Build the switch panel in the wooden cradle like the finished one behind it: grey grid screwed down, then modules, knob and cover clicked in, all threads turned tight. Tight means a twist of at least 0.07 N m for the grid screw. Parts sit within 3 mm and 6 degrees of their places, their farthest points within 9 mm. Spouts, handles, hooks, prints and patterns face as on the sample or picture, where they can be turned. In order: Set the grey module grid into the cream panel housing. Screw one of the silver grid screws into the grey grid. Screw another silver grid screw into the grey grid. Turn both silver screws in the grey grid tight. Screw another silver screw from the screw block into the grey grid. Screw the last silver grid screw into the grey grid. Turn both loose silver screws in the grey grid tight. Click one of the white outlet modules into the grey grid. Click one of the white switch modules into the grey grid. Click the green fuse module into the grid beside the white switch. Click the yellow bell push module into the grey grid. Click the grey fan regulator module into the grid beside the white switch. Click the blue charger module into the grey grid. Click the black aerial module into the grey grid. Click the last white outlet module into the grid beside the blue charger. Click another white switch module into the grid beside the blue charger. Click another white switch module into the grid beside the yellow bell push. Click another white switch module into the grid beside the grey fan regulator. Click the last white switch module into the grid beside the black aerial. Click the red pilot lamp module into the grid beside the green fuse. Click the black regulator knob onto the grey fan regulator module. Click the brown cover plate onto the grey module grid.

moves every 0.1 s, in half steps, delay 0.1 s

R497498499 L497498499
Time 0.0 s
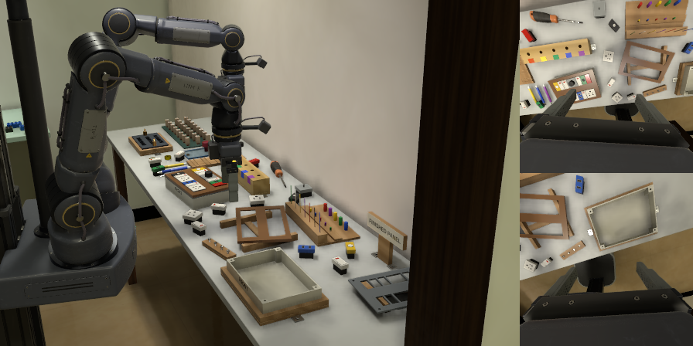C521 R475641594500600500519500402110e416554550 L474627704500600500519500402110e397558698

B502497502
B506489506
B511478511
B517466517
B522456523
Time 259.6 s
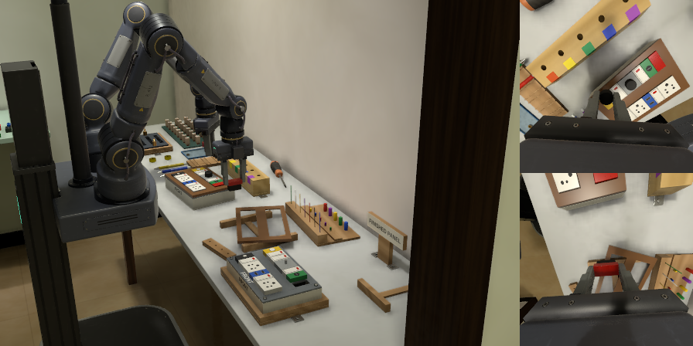C521 R474671679500600500591500541043e434557640 L451673750505600498472500404024e396563778

B497434500
B496431500
B496428499
B496426499
B496425500
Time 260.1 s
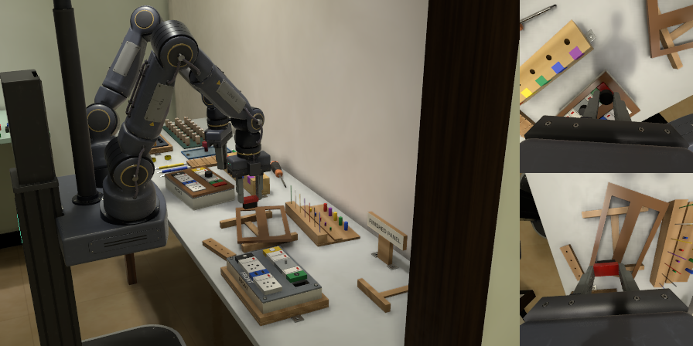C521 R486671646500600500591500540043e446557607 L463673717505600499472500404024e408563745

B496427500
B496427500
B496429500
B497434500
B497437500
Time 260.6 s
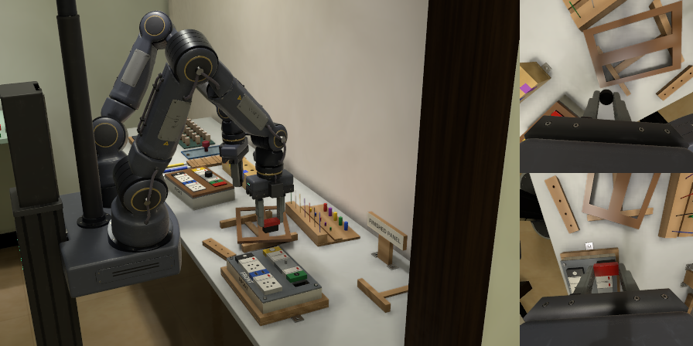C521 R500671609500600500591500540043e460557571 L477673680505600499472500404024e421563708

R499498503 B497441500
B497447500
B497452500
B498458500
B498464500
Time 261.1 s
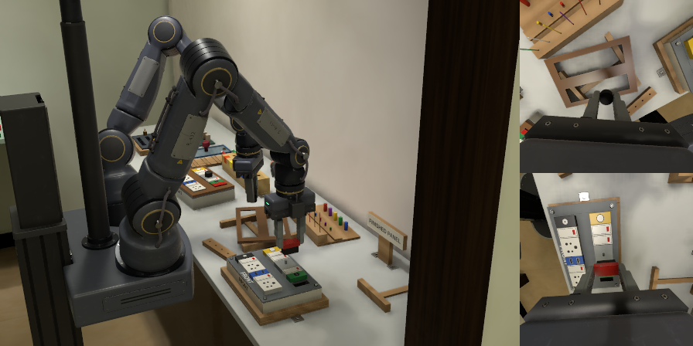C521 R510671581500600501591500540043e470557542 L488673652505600499472500404024e432563680

B499473499
B499480500
B499487500
hold
hold
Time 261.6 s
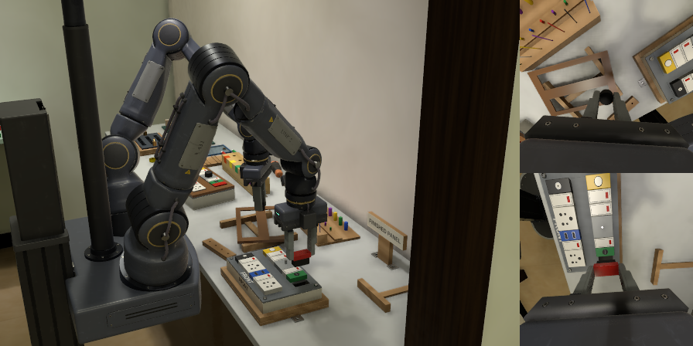C521 R515671568500600500591500540043e475557530 L492673639505600499472500404024e437563667

hold
hold
hold
R499506496
R499514496
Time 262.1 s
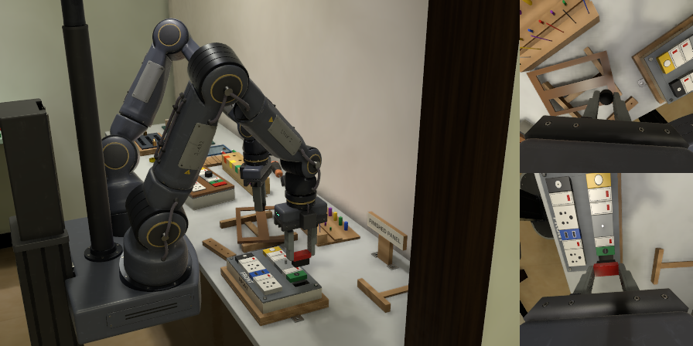C521 R515671568500600500592500540043e475557529 L492673639505600499472500404024e437563667

R499526496
R499534498
R499530498
R497520499
R498508501
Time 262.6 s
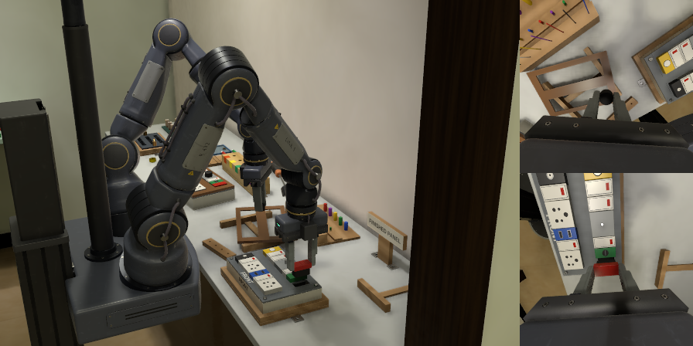C521 R515678567500600500592500540043e480559532 L492673639505600499472500404024e437563667

R498502501
hold
hold
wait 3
R497502499
R499506496
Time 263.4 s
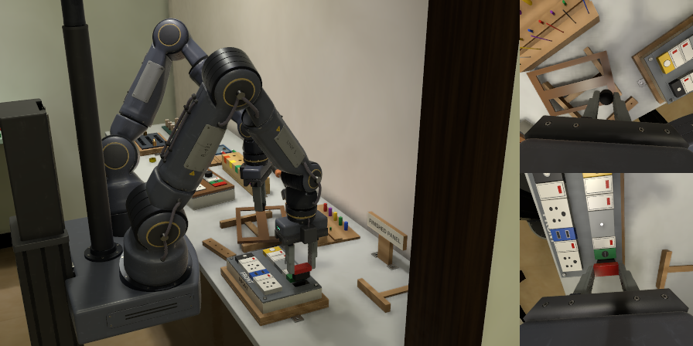C521 R515679567500600500591500540043e481560532 L492673639505600499472500404024e437563667

R499512496
R497516499
R497518499
R497518499
R499516498
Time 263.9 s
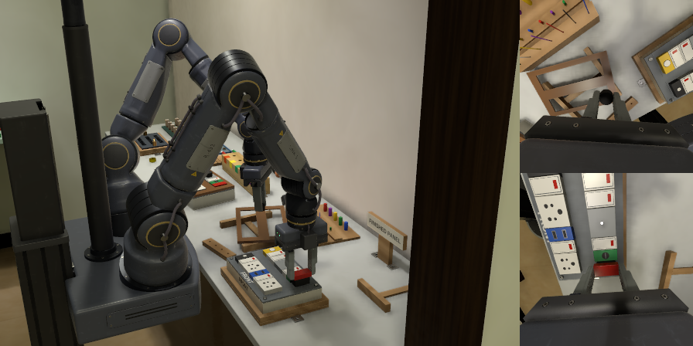C521 R515683567500600500591500540043e483561533 L492673639505600499472500404024e437563667

R498514501
hold
R498506501
hold
hold
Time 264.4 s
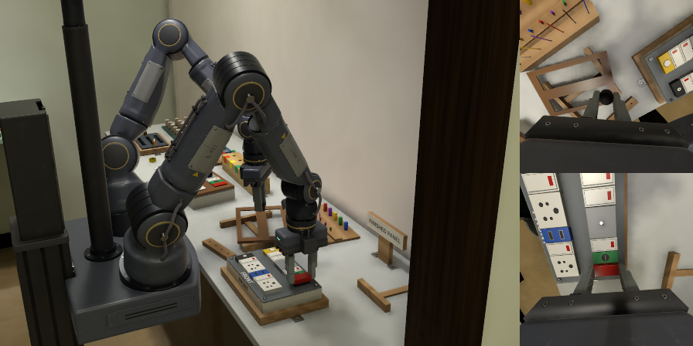C521 R515686567500600500592500540043e485562534 L492673639505600499472500404024e437563667

R497508499
R497512499
R497518499
R497522499
R497524499
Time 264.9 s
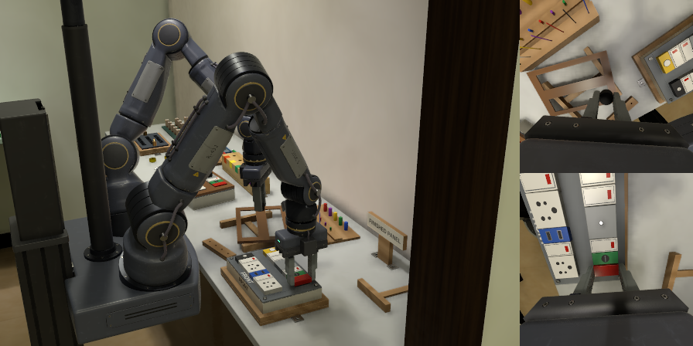C521 R515687567500600500592500540043e486562535 L492673639505600499472500404024e437563667

R497524499
R497524499
hold
hold
R497512499
R497502499500500500511
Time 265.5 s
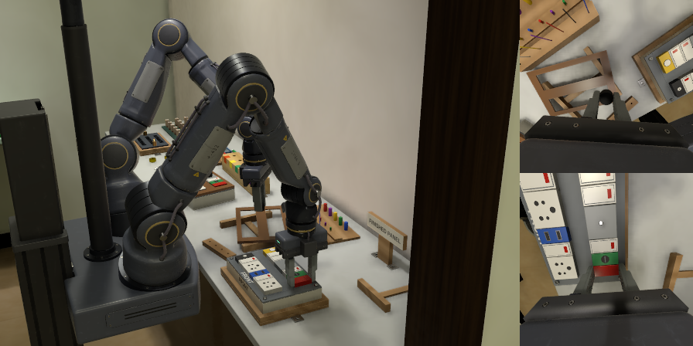C521 R515687567500600500591500540043e487563536 L492673639505600499472500404024e437563667

R497500499
hold
hold
hold
hold
R498496501 L497498499
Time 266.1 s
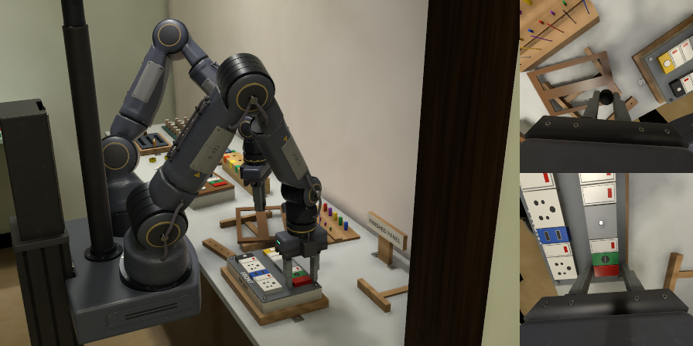C521 R515688567500600500591500540054e487563535 L492673639505600499472500404024e437563667

R498486501 L501492491
R499472498 L504486477
R502454489 L512486451
R510440475 L518492423
R523446447 L526496397
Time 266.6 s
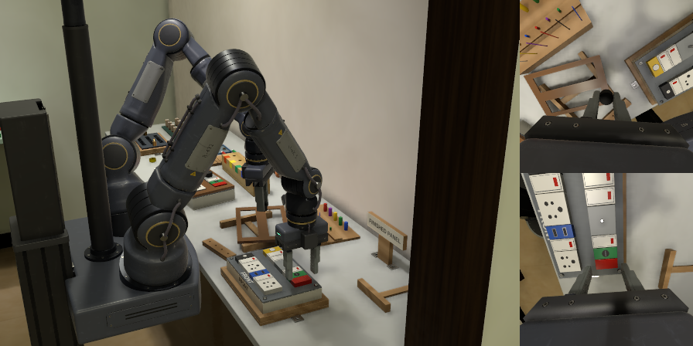C521 R516680565500600500591500540054e483561533 L494670632505600499472500404024e438562665

R532464424 L530498384
R531486422 L532500379
R526500433 L530502380
R518510457 L530508384
R508512476 L528516392
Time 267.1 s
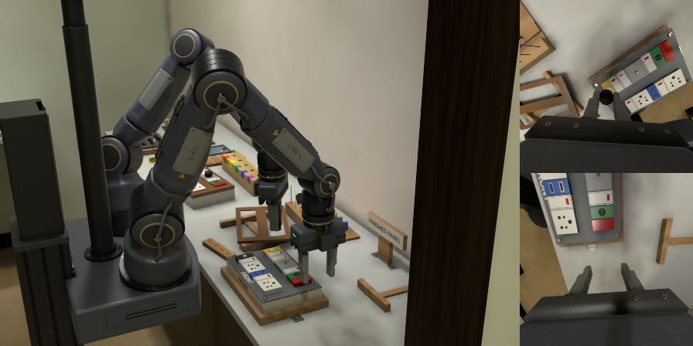C521 R524675548500600500592500540054e476559524 L503671601505600499472500404024e451566648

R501508491 L520530416
L513540442
L507538472
L502526493
L498512501
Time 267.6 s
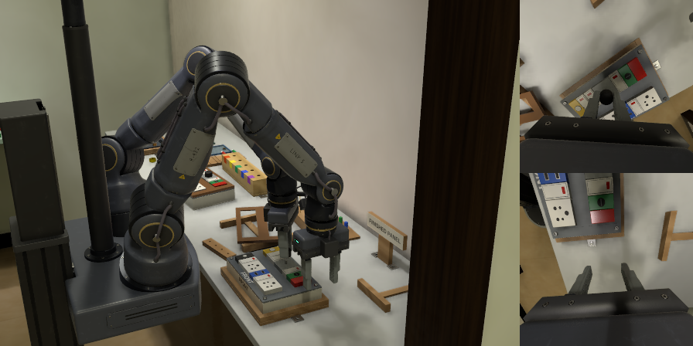C521 R524676546500600500591500540054e477559523 L508679585505600499472500404024e461575633

hold
hold
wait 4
L499502503
L500506504
L498510505
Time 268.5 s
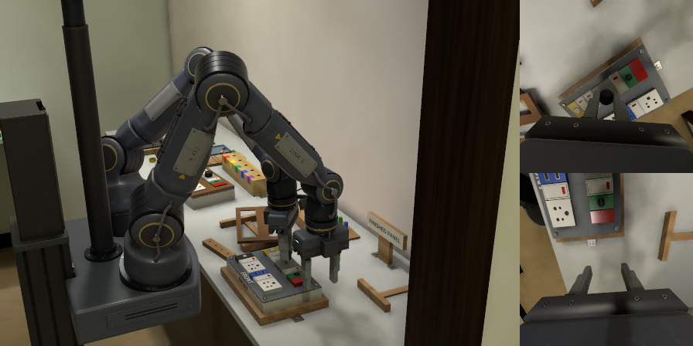C521 R524676546500600500591500540054e477559523 L508680585505600499472500404024e462575632

L497512503
L498512501
L498512501
hold
hold
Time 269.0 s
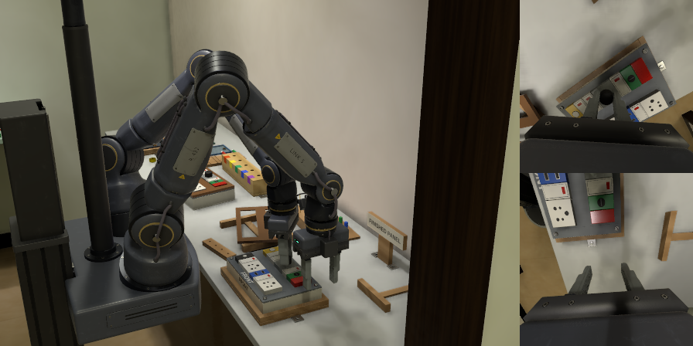C521 R524676546500600500591500540054e477559523 L507684585505600499472500404024e463577632

hold
L498500501500500500511
hold
hold
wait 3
L498494501
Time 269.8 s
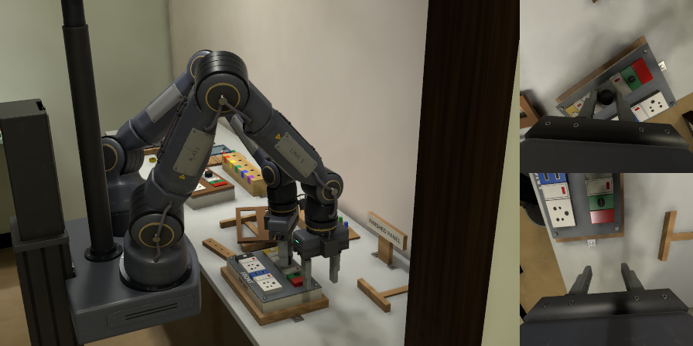C521 R524676546500600500591500540054e477559523 L508684585505600499472500404035e463577632

L498488501
L498482501
L496482501501500502500
L496484501502500506478
L498490501503500508500
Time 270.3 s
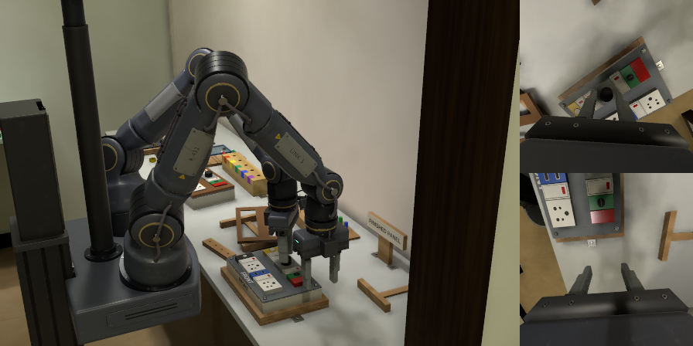C521 R524676546500600500591500540054e477559523 L507681585504600499472500404035e462576632

L498496501502500506500
hold
hold
L496498501500500500487
hold
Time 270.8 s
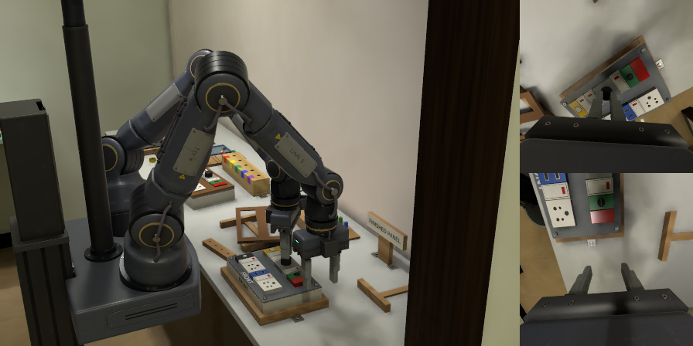C521 R524676546500600500591500540054e477559523 L508680585500600500472500404005e463577632

L498500501
L498504501
L498508501
L498510501
L498508501
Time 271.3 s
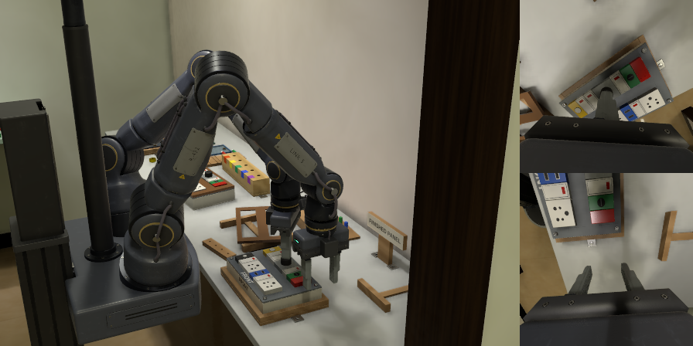C521 R524676546500600500591500540054e477559523 L507681585500600500472500404000e463577632

hold
hold
L498512501
L498518501
L498524501e514516503
L498530501e515518501
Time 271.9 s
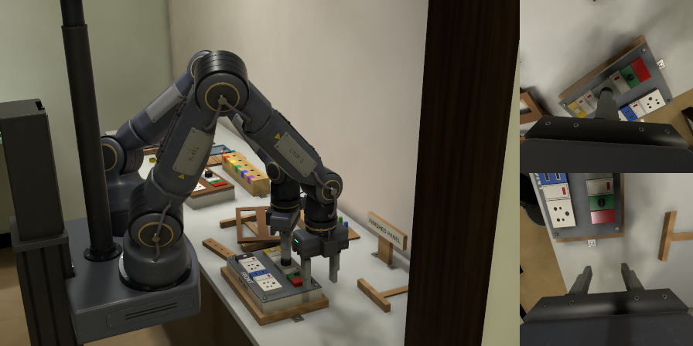C521 R524676546500600500591500540054e477559523 L507681585501600500472500404000e464577632

L498536501
L498538501
L499540503
L499542503
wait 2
L498544501
L498548501
hold
L498550501
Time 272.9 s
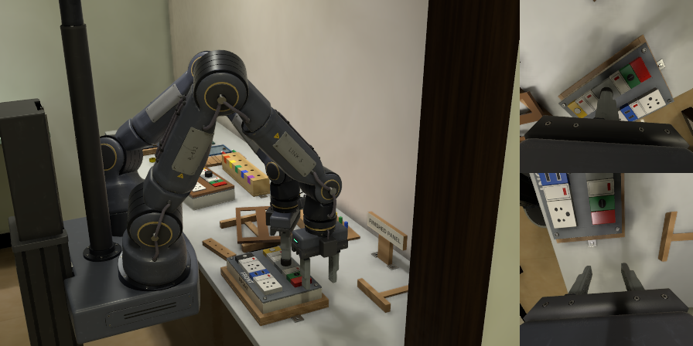C521 R524676546500600500591500540054e477559523 L507681585501600500472500404000e464578632

L502500499500500500510
L502500499500500500505
R500498500
hold
hold
L496504501
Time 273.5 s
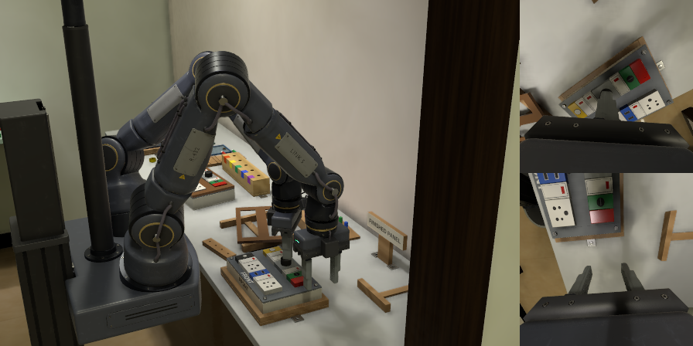C521 R524676546500600500591500540054e477560523 L508681585501600500472500404000e464578632

L496506501
L496508501
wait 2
L496506501
R498498501 L496500501
R499492496 L496490501
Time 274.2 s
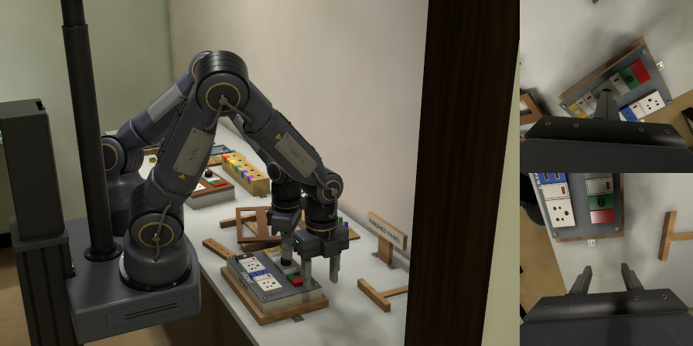C521 R524677546500600500591500540054e477559523 L508681585501600500472500404000e464578632

R502486489 L495478504500504500500
R512484470 L492470524500512500500
R519490453 L488474549500522500540
R521498447 L485484580500532500540
R519506453 L481494603500540500540
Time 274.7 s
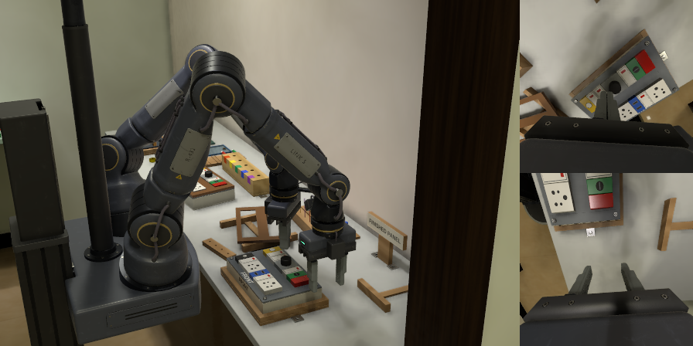C521 R528674539500600500591500540054e475559521 L507676592501600500461500408000e461575637

R512510468 L477498617500544500540
R505510483 L475500618500546500536
R500506494 L475500618500546500500
L477500622500548500500
L477502622500548500500e455502587
